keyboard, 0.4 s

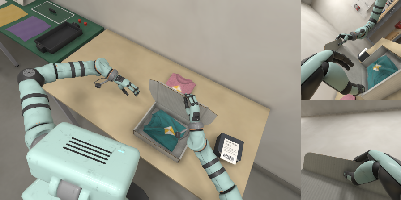R 194 648 440, -27 21 94, 17 -95 26, 0, tips 17 40 101, 18 56 107, 2 49 106. L -58 742 521, 46 86 -20, -79 50 35, 49, tips 12 -8 105, 18 -70 105, 3 -71 105. Base. Camera 1745, 4 84 55, 100 -5 0

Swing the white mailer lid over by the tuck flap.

R> a1 f4 s2 z14 thumb -2 -12 1 index -1 8 -2 middle 0 12 -1
